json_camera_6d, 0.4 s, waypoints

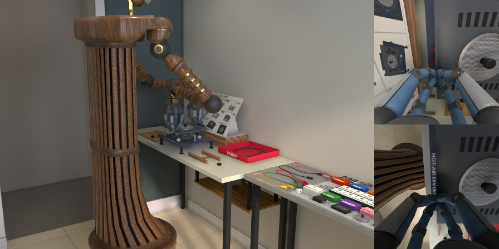R -90 27 2742, 0 97 22, 98 5 -22, 3, tips 0 -11 178, 12 1 178, 1 12 178, -10 0 179. L 67 -17 2932, 0 98 22, -23 21 -95, 2, tips 0 11 178, 12 -1 178, 1 -11 179, -12 0 178. Base. Camera 789, 0 -98 -22
{"right": {"position": [-0.090, 0.027, 2.742], "rotation": [0.220, -0.218, 0.951, 0.975, 0.047, -0.215], "gripper": 0.003, "thumb": [0.000, -0.011, 0.178], "index": [0.012, 0.001, 0.178], "middle": [0.001, 0.012, 0.178], "ring": [-0.010, 0.000, 0.179]}, "left": {"position": [0.067, -0.017, 2.932], "rotation": [0.973, 0.052, -0.223, -0.229, 0.211, -0.950], "gripper": 0.002, "thumb": [0.000, 0.011, 0.178], "index": [0.012, -0.001, 0.178], "middle": [0.001, -0.011, 0.179], "ring": [-0.012, 0.000, 0.178]}, "base": [0.000, 0.000, 0.000]}

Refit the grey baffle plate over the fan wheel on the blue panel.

{"right": {"position": [-0.091, 0.029, 2.744], "rotation": [0.229, -0.217, 0.949, 0.973, 0.050, -0.224], "gripper": 0.000, "thumb": [0.000, 0.008, 0.166], "index": [-0.012, -0.006, 0.161], "middle": [-0.005, -0.013, 0.161], "ring": [0.017, 0.000, 0.159]}, "left": {"position": [0.067, -0.014, 2.933], "rotation": [0.974, 0.051, -0.222, -0.228, 0.211, -0.951], "gripper": 0.000, "thumb": [-0.001, -0.009, 0.164], "index": [-0.016, 0.000, 0.159], "middle": [-0.002, 0.020, 0.157], "ring": [0.011, -0.003, 0.163]}, "base": [0.000, 0.000, 0.000]}
